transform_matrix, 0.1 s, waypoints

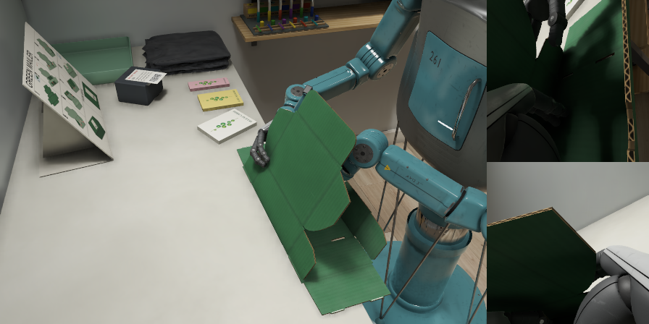R 452 -103 81, 2 97 -26, 100 -2 0, 64, tips 15 6 124, 22 82 125, 4 89 125. L 423 9 14, 16 13 -98, -71 70 -2, 96, tips 15 12 123, 22 -105 125, 3 -104 126. Base. Camera 735 675 722, -19 -76 -62, -97 25 -1
right matrix: 0.001 1.000 0.023 0.452 0.258 -0.023 0.966 -0.103 0.966 0.005 -0.258 0.081; gripper: 0.064; thumb: 0.015 0.006 0.124; index: 0.022 0.082 0.125; middle: 0.004 0.089 0.125
left matrix: -0.682 -0.715 0.155 0.423 -0.704 0.699 0.127 0.009 -0.199 -0.022 -0.980 0.014; gripper: 0.096; thumb: 0.015 0.012 0.123; index: 0.022 -0.105 0.125; middle: 0.003 -0.104 0.126
base: 0.000 0.000 0.000

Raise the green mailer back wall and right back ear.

right matrix: 0.004 1.000 0.024 0.473 0.255 -0.024 0.967 -0.106 0.967 0.002 -0.255 0.081; gripper: 0.063; thumb: 0.014 0.006 0.124; index: 0.022 0.086 0.125; middle: 0.004 0.086 0.126
left matrix: -0.692 -0.710 0.130 0.419 -0.697 0.704 0.139 0.009 -0.191 0.005 -0.982 -0.001; thumb: 0.023 0.008 0.123; index: 0.023 -0.107 0.124; middle: 0.009 -0.110 0.126
